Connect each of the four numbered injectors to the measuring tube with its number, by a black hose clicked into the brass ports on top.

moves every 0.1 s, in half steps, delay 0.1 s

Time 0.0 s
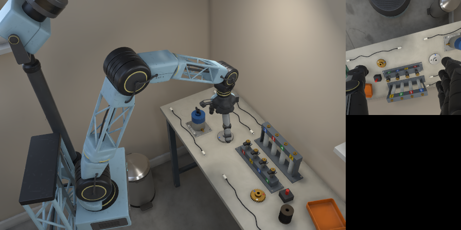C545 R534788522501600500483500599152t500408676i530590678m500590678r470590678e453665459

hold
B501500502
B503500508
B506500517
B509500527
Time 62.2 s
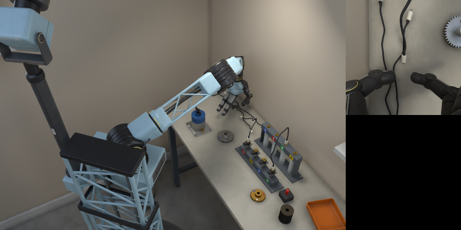C545 R570866630510597477410499457028t500473657i530625657m500524660r470625657e532743549

R520552464510506521500
R526568455509506520500
R513562469
R500550483
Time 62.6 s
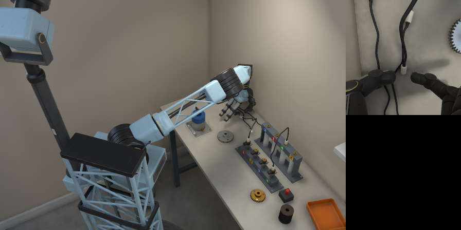C545 R573876623499598482409492460028t500473657i530625657m500524660r470625657e538750542

R501536487501500501500
R504520490
hold
hold
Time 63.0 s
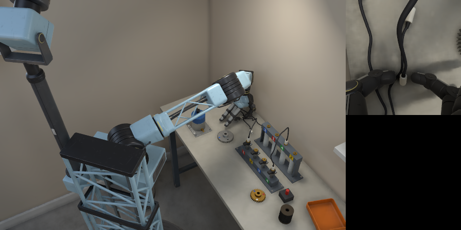C545 R574882621498598482409491460028t500473657i530625657m500524660r470625657e540755540

hold
R500496500t500501500m500498500
R500494500t500505500m500495500
hold
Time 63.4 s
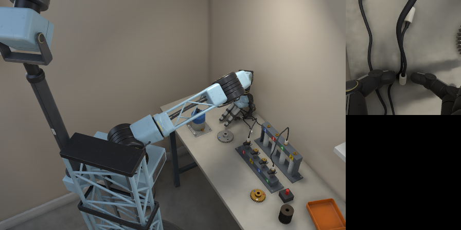C545 R573882621498598482409491460026t500474657i530625657m500523660r470625657e540754540

R500498500m500495500
Rt500503500m500495500
Rt500503500m500495500
Rt500503500m500495500
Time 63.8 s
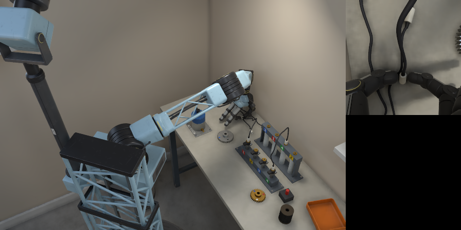C545 R573881621498598482409491460016t500478658i530625657m500517660r470625657e540754540

Rt500504500m500495500
R500496500t500504500m500495500
R500490503t500502498i500499501m500495497
R500476503t500508494i500494505m500485490r500496503
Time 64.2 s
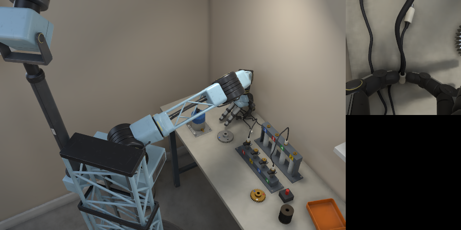C545 R573881622498598482409491460009t500481658i530624657m500514661r470625657e540754540

R499462504t500514490i500493506m500477483r500493506
R499448501t500515490i500492506m500476483r500492506
R499446501t500516491i500492506m500475484r500492506
R500464500i500492506r500492506
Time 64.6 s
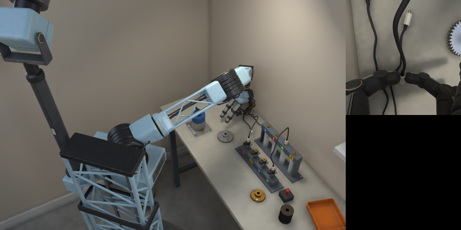C545 R573873622498598483409491460006t500482656i530617663m500512658r470617663e540749539

R500486500i500492505r500492505
Ri500492505r500492505
R500500500i500492505r500492505
R500494497500498497500i500492505r500492505
